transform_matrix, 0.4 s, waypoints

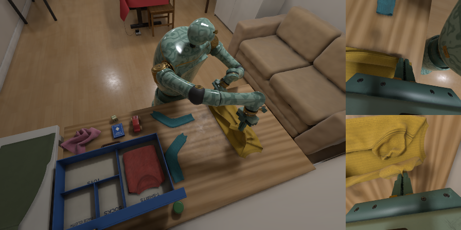R 687 -115 887, 17 -19 -97, 91 -34 23, 3. L 390 -3 820, -24 -47 -85, -89 45 1, 3. Base. Camera 694 -720 1677, -37 40 -84, 70 71 4
right matrix: 0.373 0.913 0.168 0.687 0.920 -0.340 -0.194 -0.115 -0.120 0.227 -0.967 0.887; gripper: 0.003
left matrix: -0.375 -0.895 -0.242 0.390 -0.760 0.447 -0.472 -0.003 0.530 0.007 -0.848 0.820; gripper: 0.003
base: 0.000 0.000 0.000

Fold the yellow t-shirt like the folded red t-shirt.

right matrix: 0.358 0.920 0.163 0.673 0.925 -0.324 -0.200 -0.144 -0.131 0.222 -0.966 0.899; gripper: 0.001
left matrix: -0.388 -0.892 -0.234 0.383 -0.768 0.452 -0.453 -0.016 0.510 0.004 -0.860 0.824; gripper: 0.000
